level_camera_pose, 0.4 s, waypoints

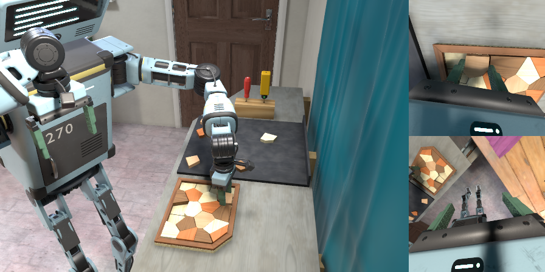R -312 430 645, 0 100 0, -64 0 -77, 110. L 50 835 886, 5 100 -2, -36 0 -93, 53. Base. Camera 877, -1 55 83, 100 3 0
R422608411500600500436500423110 L513709471505600498464500407053 B500500500

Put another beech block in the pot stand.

R422607411 L513709471505600498464500407048
